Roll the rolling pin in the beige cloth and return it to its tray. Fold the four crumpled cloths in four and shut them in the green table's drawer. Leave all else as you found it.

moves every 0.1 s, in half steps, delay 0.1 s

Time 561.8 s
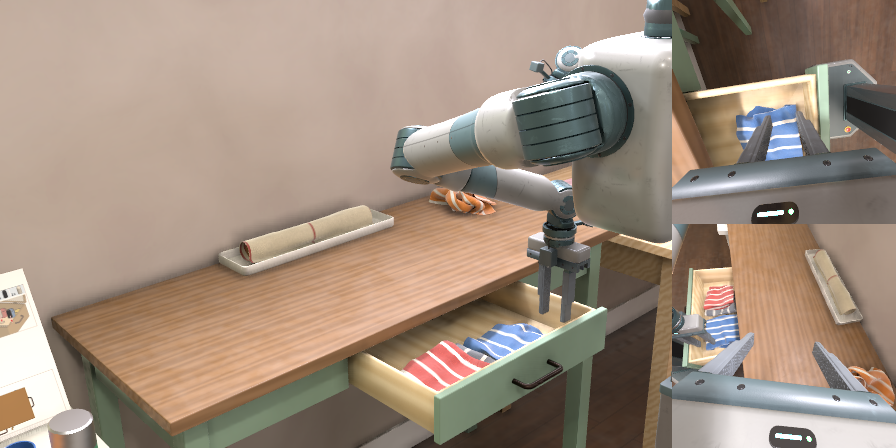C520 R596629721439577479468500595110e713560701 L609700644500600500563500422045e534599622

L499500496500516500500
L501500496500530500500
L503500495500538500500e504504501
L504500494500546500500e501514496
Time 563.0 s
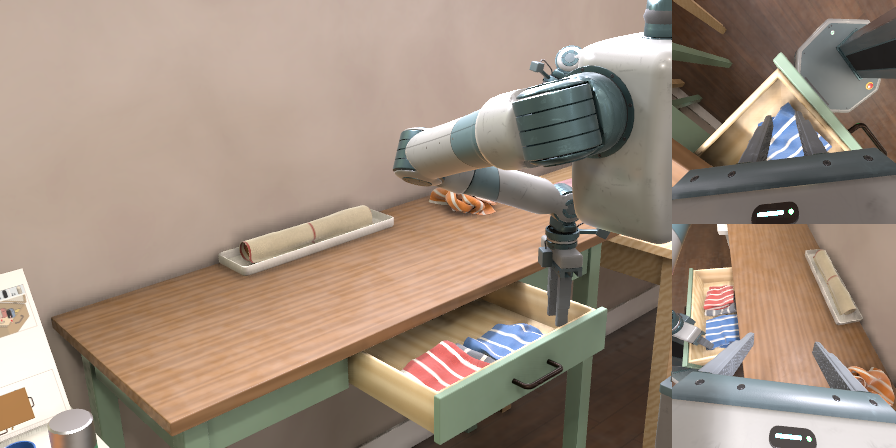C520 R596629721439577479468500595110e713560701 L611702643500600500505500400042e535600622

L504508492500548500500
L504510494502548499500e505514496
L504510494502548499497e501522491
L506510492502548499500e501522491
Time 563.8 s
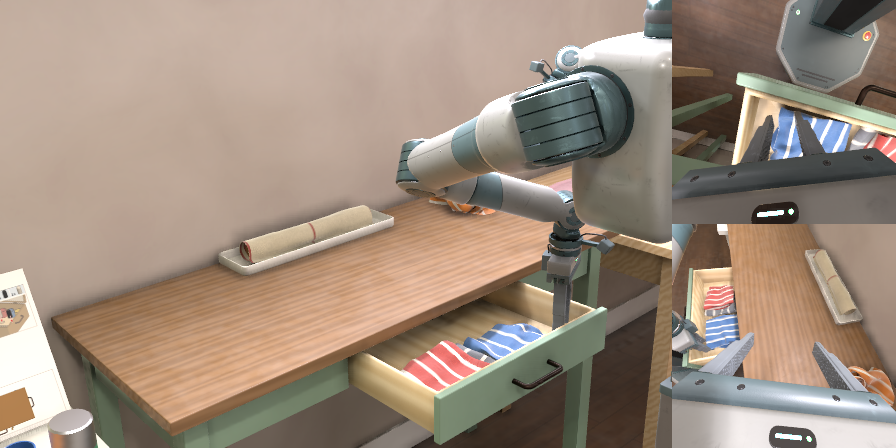C520 R596629721439577479468500595110e713560701 L612705641500600500453500412039e536605620

L505516490500550500497e505526490
L505522490500548500500e508522493
R499496496 L505526490500546500500e509528489
L504528494502534499500e508532485
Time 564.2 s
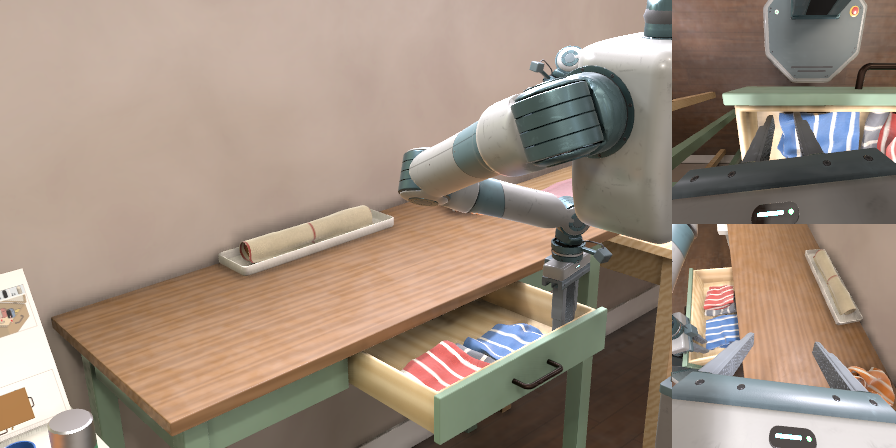C520 R596629721439577479468500595110e713560701 L613708640500600499430500428036e537609619

L503530495e506538481
L501526496e505532484
L499522496500502500500
hold
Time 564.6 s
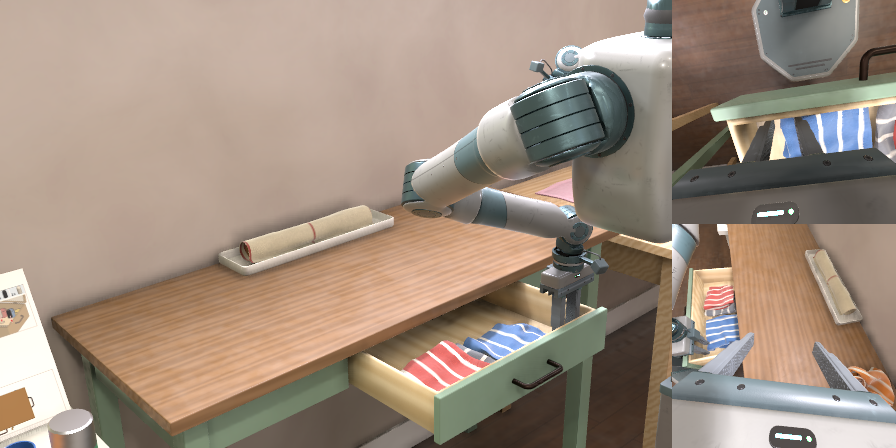C520 R595629721439577479468500595110e713560701 L614713639500600500422500437036e538614616

L499506498
hold
hold
hold
hold
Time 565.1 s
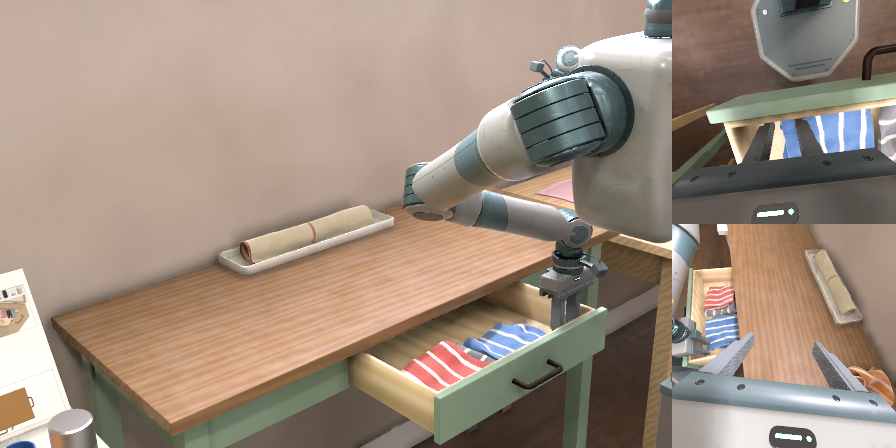C520 R595629721439577479468500595110e713560701 L614714639500600500422500437036e538616616

L499500498
L499502498
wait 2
L501502497
hold
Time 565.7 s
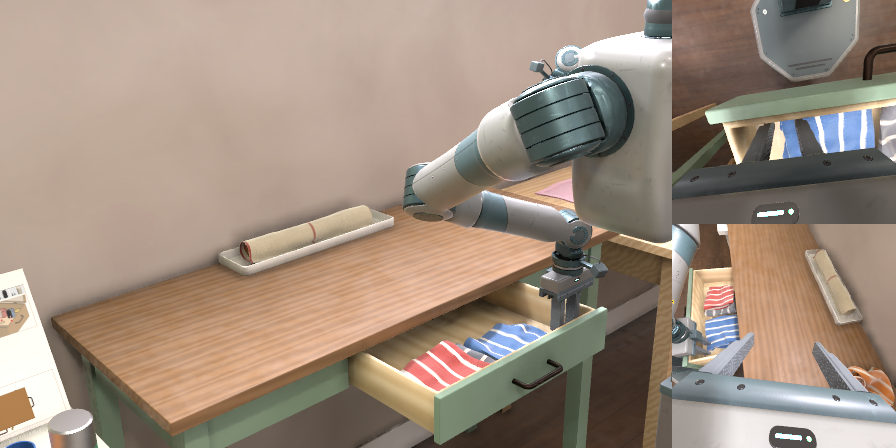C520 R595629721439577479468500595110e713560701 L614715639500600500422500437036e538616615

hold
L499500498500500500494
L499502498
L499504498
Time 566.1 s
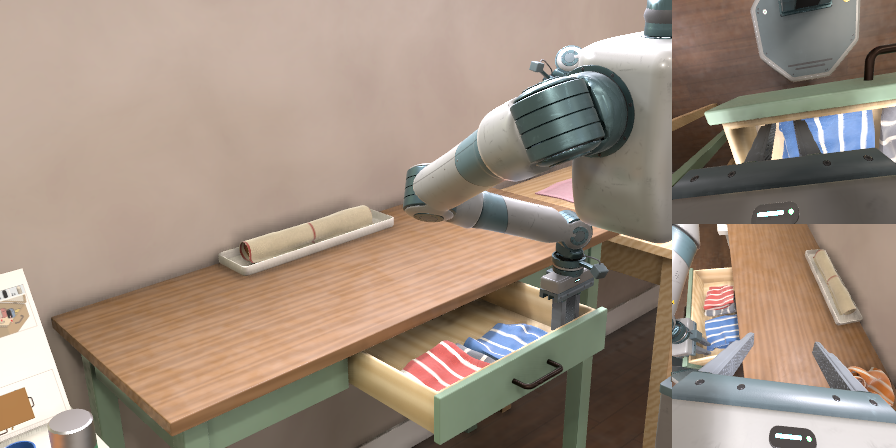C520 R595629721439577479468500595110e713560701 L614715639500600499422500437030e538616615

L499504496
L499504498502500499494
L499504498
L499504498
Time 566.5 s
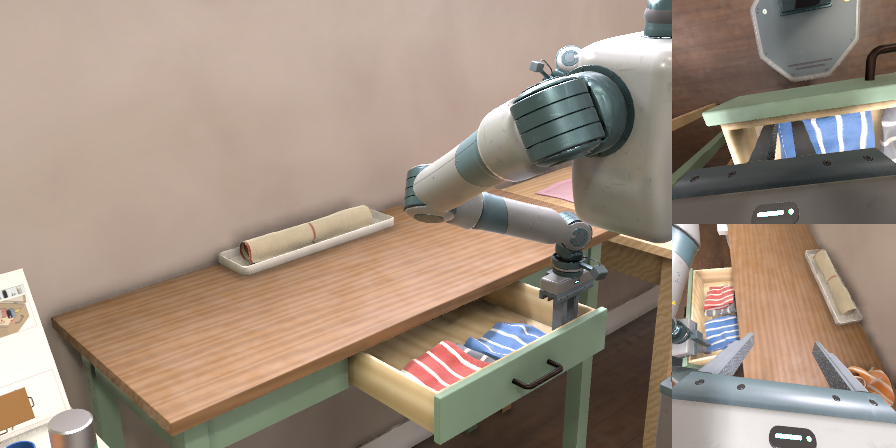C520 R595629721439577479468500595110e713560701 L614716639500600500422500437024e539617615

hold
L499502498500500500494
hold
L499502498500500500493
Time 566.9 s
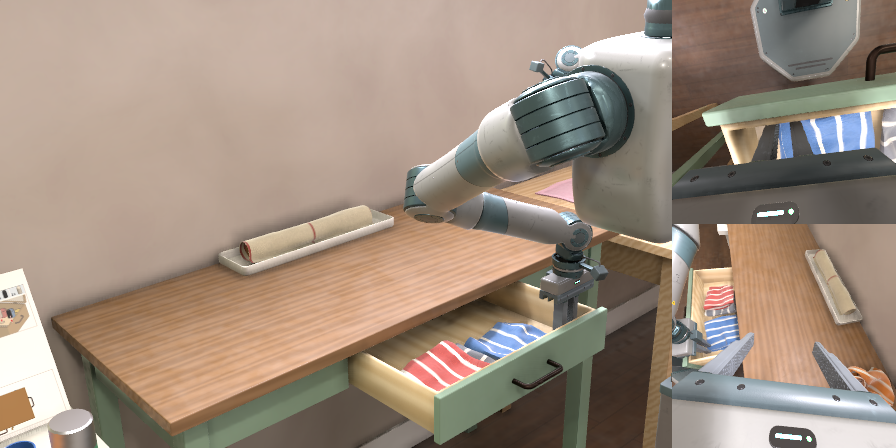C520 R595629721439577479468500595110e713560701 L614716639500600500422500437019e539617615

hold
L499504498500500500495
hold
L499502498500500500495
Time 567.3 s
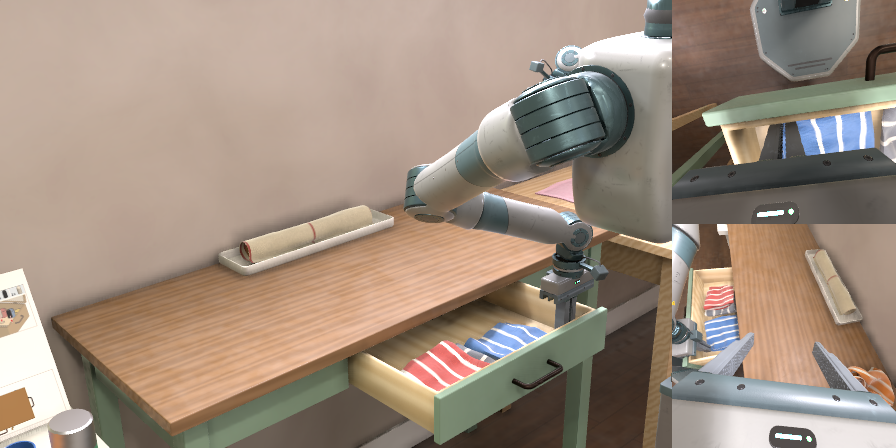C520 R595629721439577479468500595110e713560701 L614716639500600500422500437006e539617615

hold
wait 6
L499494498
L497486499502498499500
L494470500
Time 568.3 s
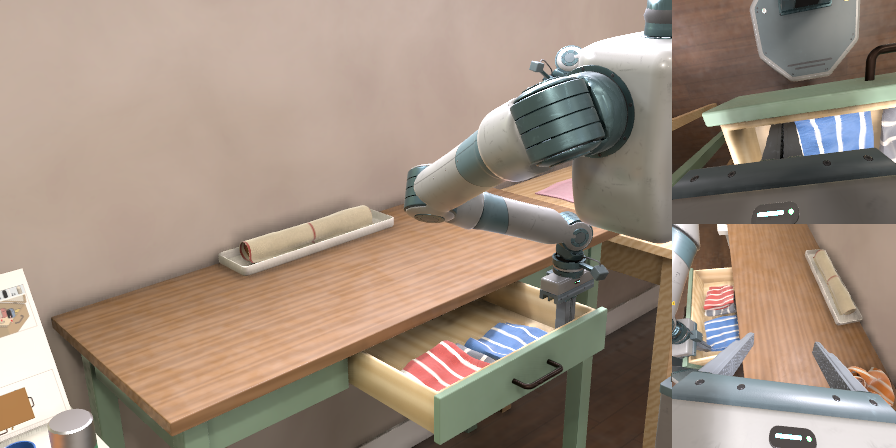C520 R595629721439577479468500595110e713560701 L614716639500600500422500437002e539617615

L490456503502496499500
L489442504500496500500
L487436504500494500500
L484428503499492498500
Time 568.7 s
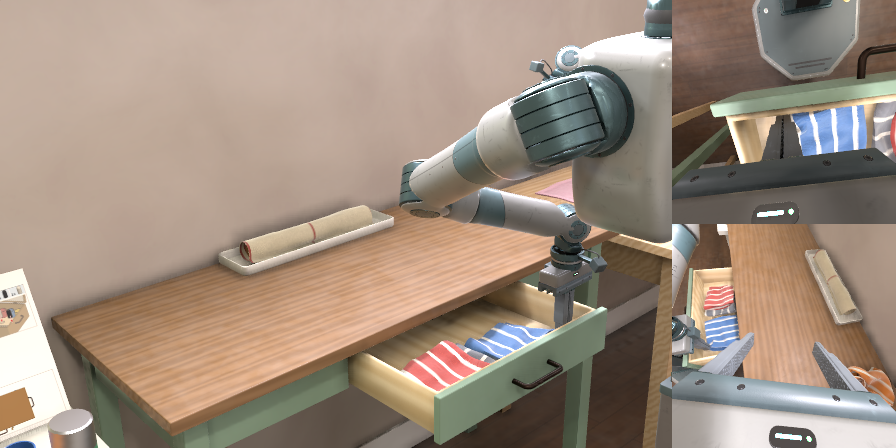C520 R595629721439577479468500595110e713560701 L612710640500600501423500436002e536614616

L482424504500488500500
L480416502500484500500
L477408501500482500500
L475400502500480500500
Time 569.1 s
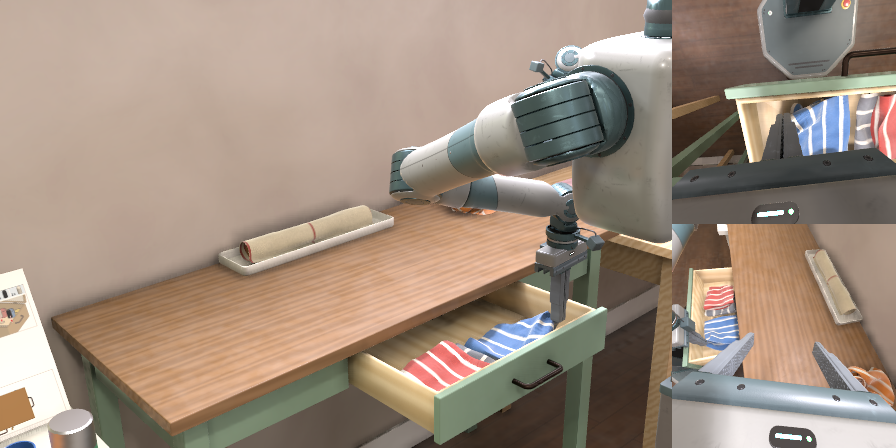C520 R595629721439577479468500595110e713560701 L610699641500600501427501431002e531607617

L473394502500480500500
L471390501498480501500
L469388502498480501500
L467386502498478501500
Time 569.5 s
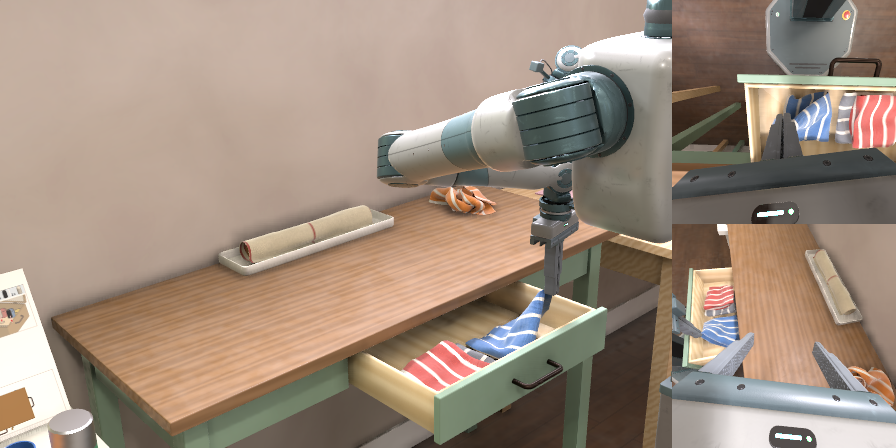C520 R595629721439577479468500595110e713560701 L606682642501600501435501424002e525599618

L463388504500478500500
L463390504500478500500
R499498496501498502500 L459392505500476500500
R498498494499496504500 L456392508500474500500
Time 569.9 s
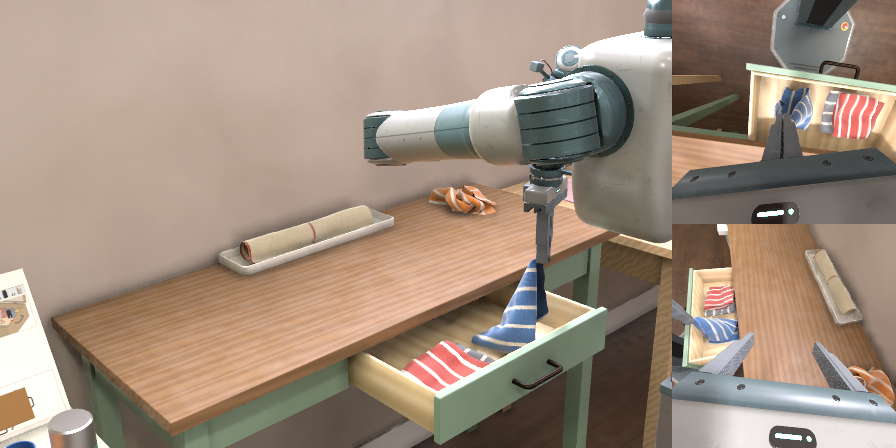C520 R595629721439577479468500595110e713560701 L600664643501600501445501417001e519588618

R496498493498494507500 L453394509500472500500
R493500492496494508500 L446392514498470501500
R488500489496494508500 L442392515498468501500
R486502488496492508500 L437390519498468501500e456424476
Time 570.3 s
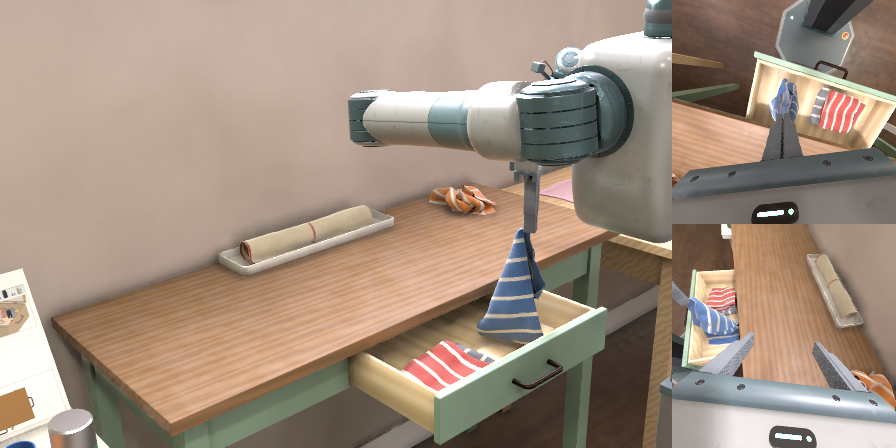C520 R595629720438575477465500594110e713561701 L593647644501600501458501409001e512578616

R484502489497492509500 L433392520500468500500e458422474
R481504487497492509500 L429392521500468500500
R480506485497494509500 L425396522501468502500
R478504484497494509500 L424396525500468500500
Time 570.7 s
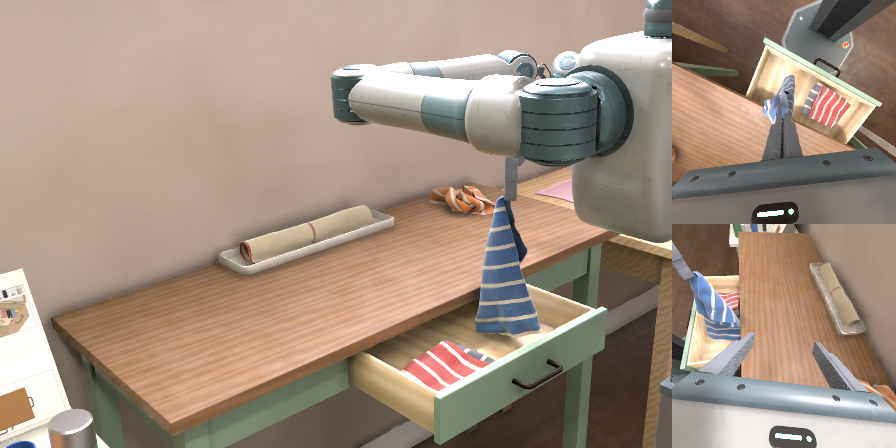C520 R593630719435571472461500592110e711563702 L582630648501600500475501403001e505565611

R478506484498494507500e478506511 L420400526500468500500
R476508485496492508500 L418404525500468500500
R474510483496492508500 L416410526500468500500
R474510483497492509500 L415416524500468500500
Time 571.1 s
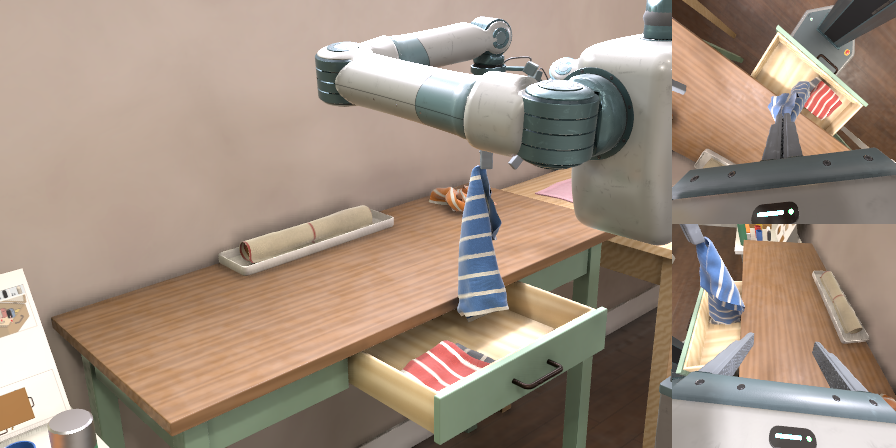C520 R589631717433568469458500591110e709565703 L570614652501600501493501400001e499555605

R473508482497492509500 L415420524501466497500
R470510480496492512500 L413426524503462495500
R465510478494492513500 L409430524504458492500
R460514475492490513500 L405434525505456490500
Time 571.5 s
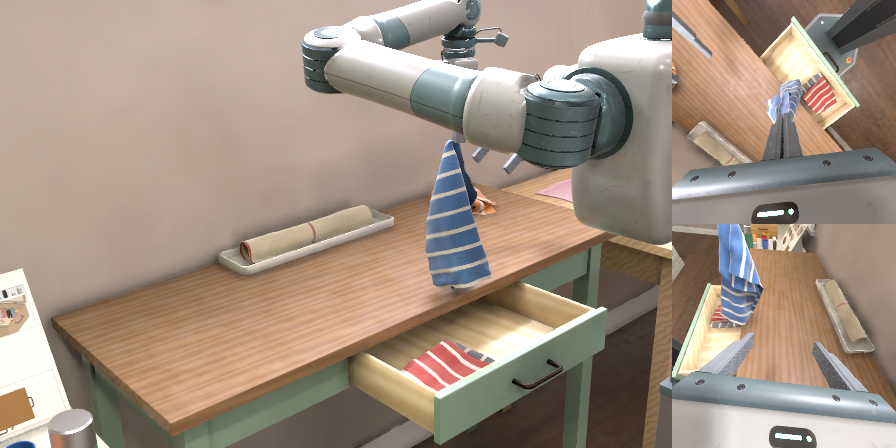C520 R585633715432563464453500588110e706568704 L556601657502600501512501401001e493548599

R456516474492490513500 L401436524505456490500
R451518474494490513500 L397438525504456488500
R451520472494490513500 L393442527504456488500e471484457
R448522469494490513500e450554508 L390446525504456488500e476480459
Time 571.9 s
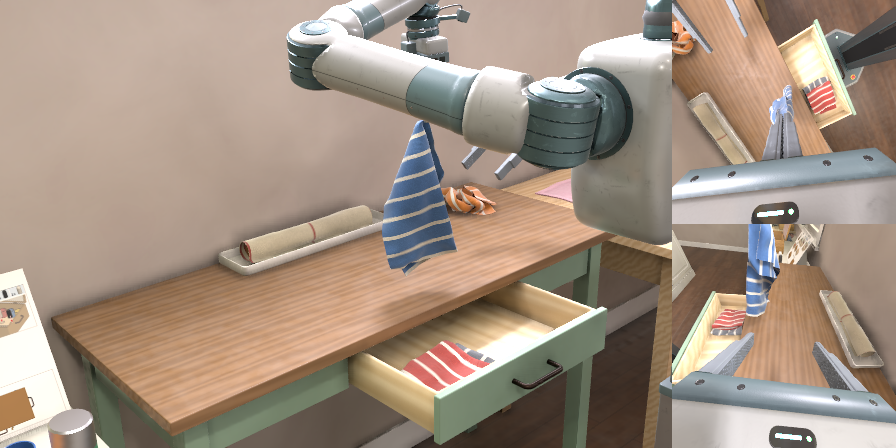C520 R578636711429556457449501586110e700573706 L540591661507600504535502406001e488545591

R448524469492490513500e451564505 L390450525505456490500e478486465
R452522469494492513500e456566502 L404458521506462492500e485490473
R461516477495494510500e464554499 L421468517504470494500e490496482
R476508485 L451480510503482497500e495498491
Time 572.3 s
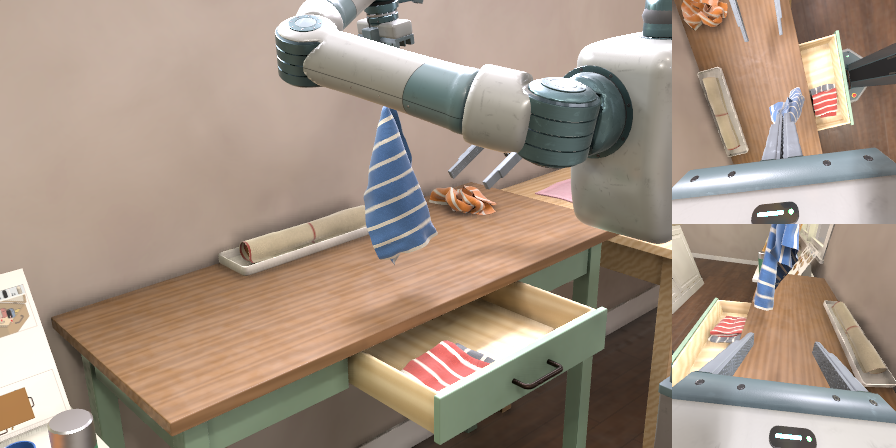C520 R570640707428550451444500583110e693582707 L523583666512599509557500418001e484542584

Le499498498
hold
hold
hold
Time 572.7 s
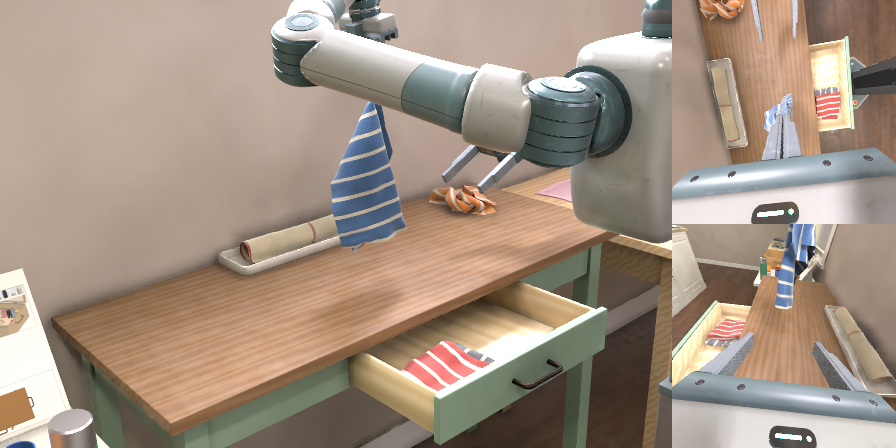C520 R567641705428547449442500582110e691586707 L517580667513598511563500422001e483541583

R499498496
hold
hold
R499498496
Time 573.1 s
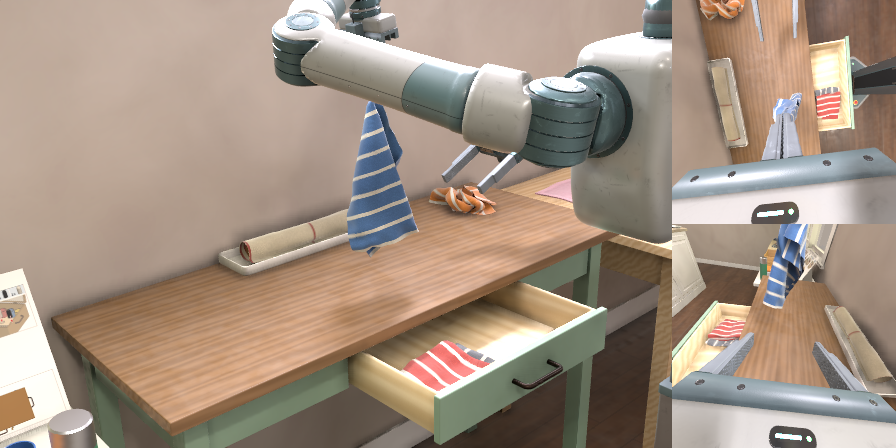C520 R566641705428547449442500582110e691586707 L517580667513599511563500422001e483541583

R499498498
hold
hold
R499498496
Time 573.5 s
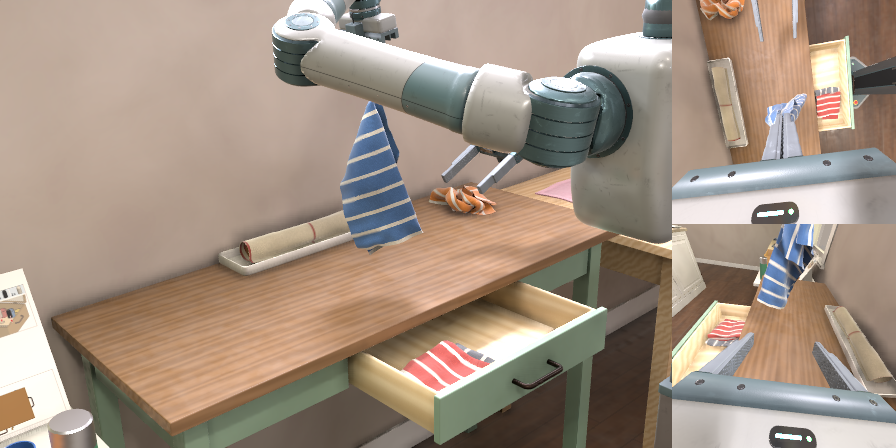C520 R566641705428547449442500582110e691586707 L517580667513599511563501422001e483541583

hold
hold
hold
hold
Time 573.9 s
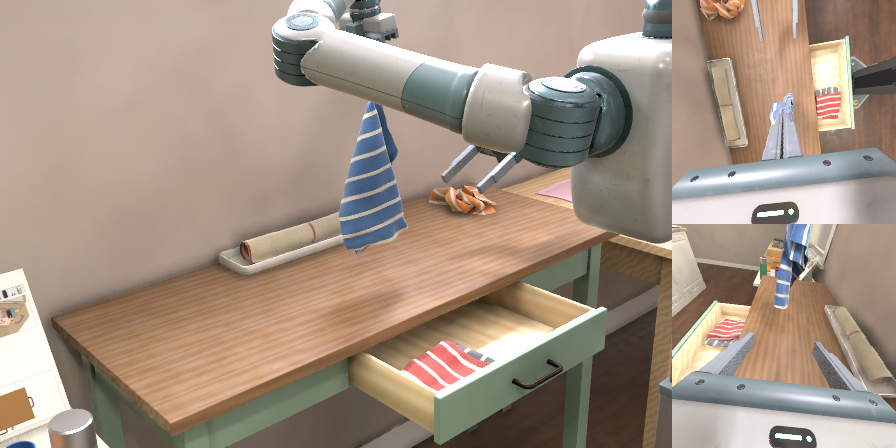C520 R566641705428547449442500582110e691586707 L517580667513599511563501422001e483541583

hold
hold
hold
hold
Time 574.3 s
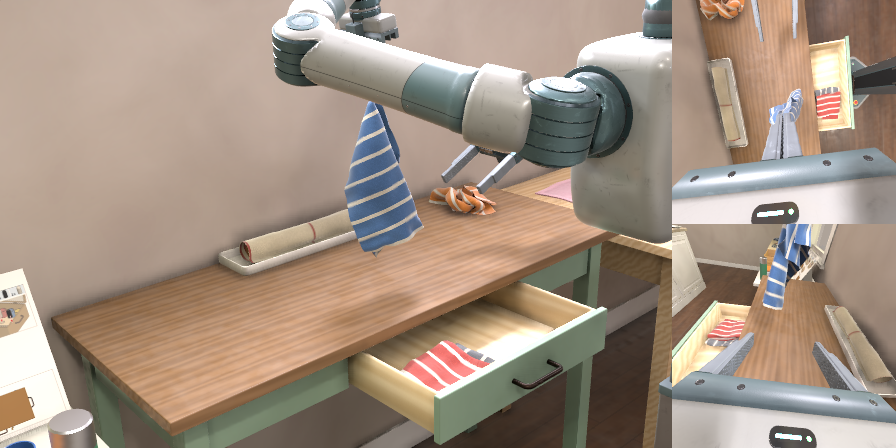C520 R566641705428547449442500582110e691586707 L517580667513599511563501422001e483541583

hold
hold
hold
hold
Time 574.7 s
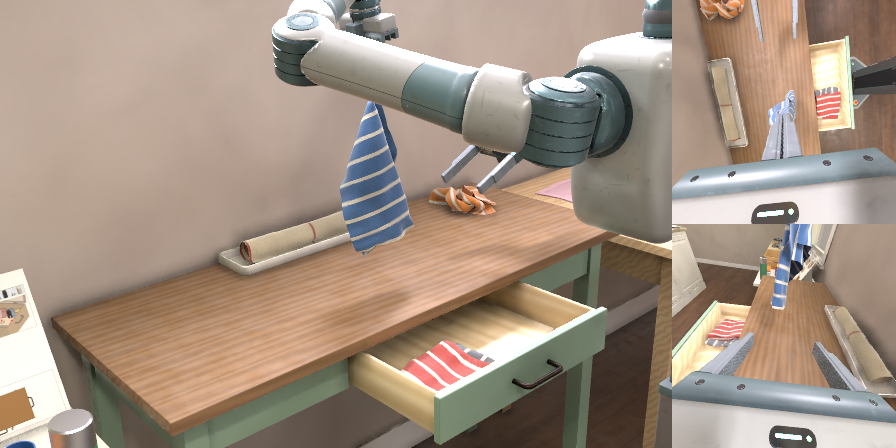C520 R566641705428547449442500582110e691586707 L517580667513599511563501422001e483541583

hold
hold
hold
hold
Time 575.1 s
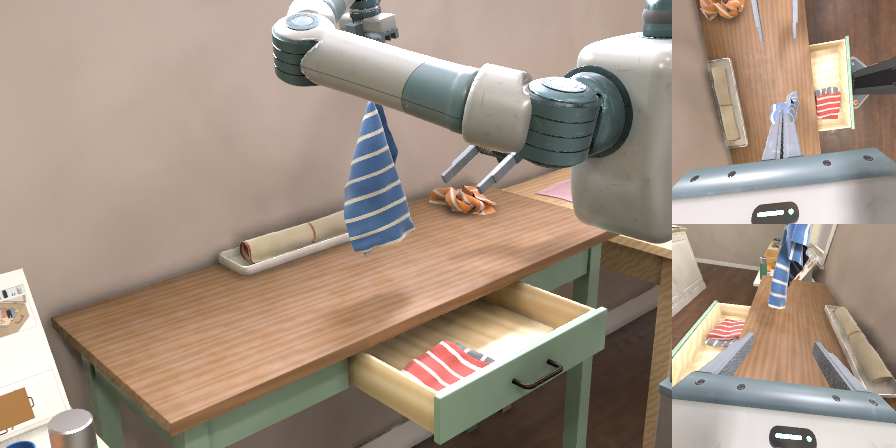C520 R566641705428547449442500582110e691586707 L517580667513599511563501422001e483541583

hold
hold
hold
hold
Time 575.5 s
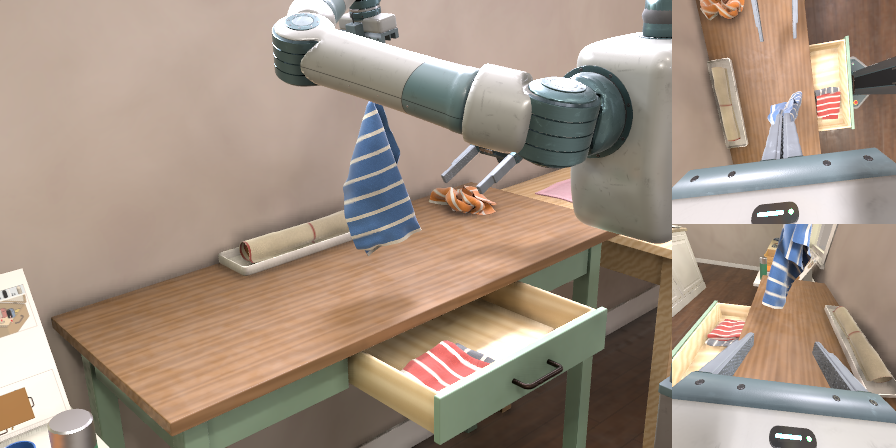C520 R566641705428547449442500582110e691586707 L517580667513599511563501422001e483541583

hold
hold
hold
hold
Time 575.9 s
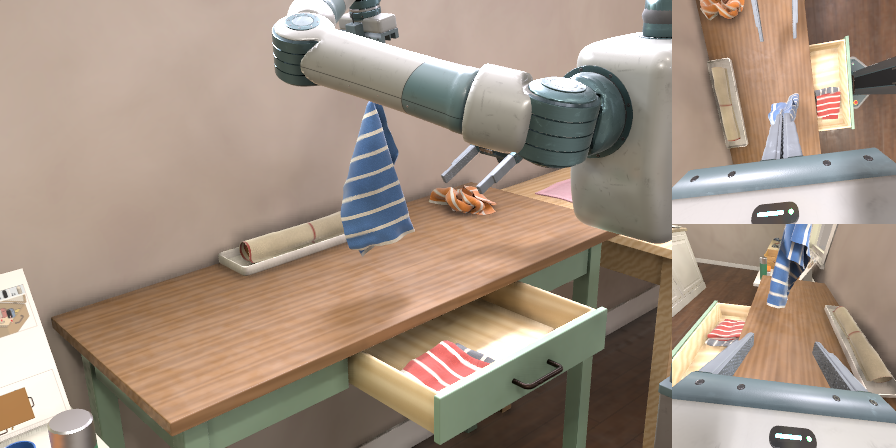C520 R566641705428547449442500582110e691586707 L517580667513599511563501422001e483541583

hold
hold
hold
hold
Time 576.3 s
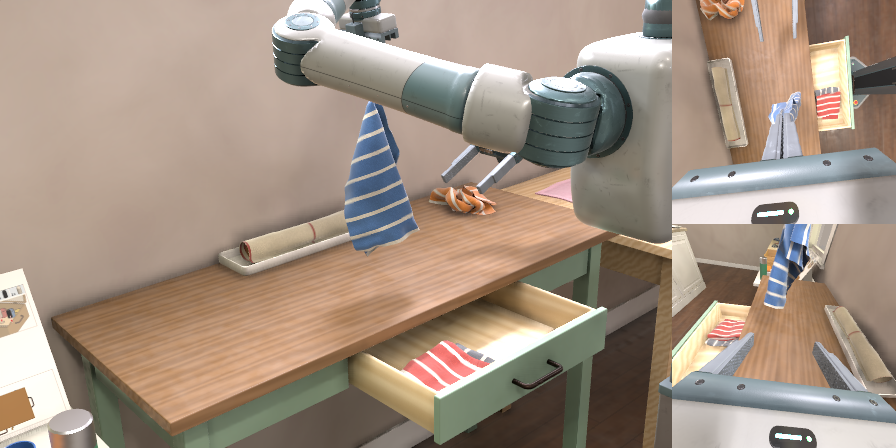C520 R566641705428547449442500582110e691586707 L517580667513599511563501422001e483541583

hold
hold
hold
hold
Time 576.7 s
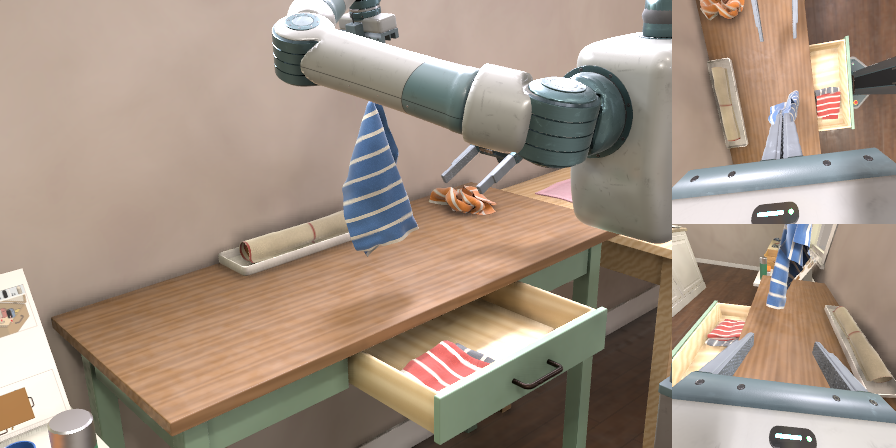C520 R566641705428547449442500582110e691586707 L517580667513599511563501422001e483541583

hold
hold
hold
hold
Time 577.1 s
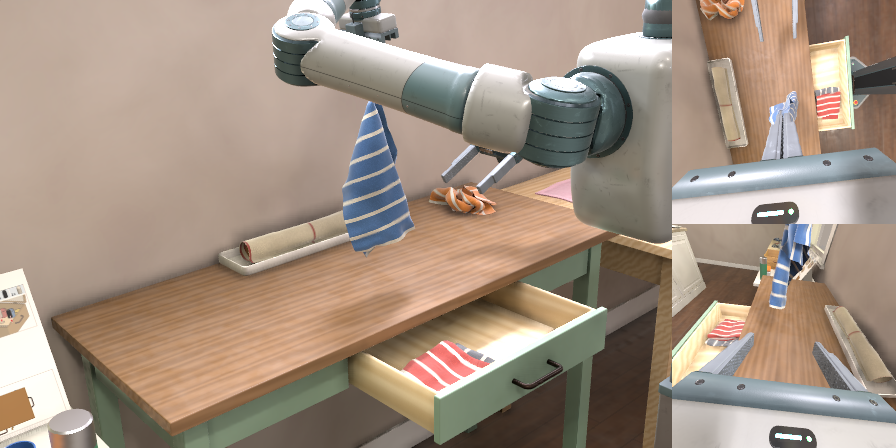C520 R566641705428547449442500582110e691586707 L517580667513599511563501422001e483541583

hold
hold
hold
hold
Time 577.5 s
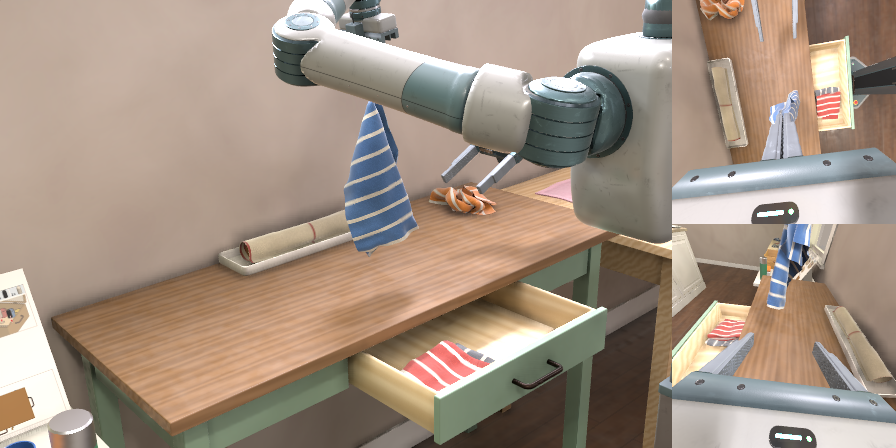C520 R566641705428547449442500582110e691586707 L517580667513599511563501422001e483541583

hold
hold
hold
hold
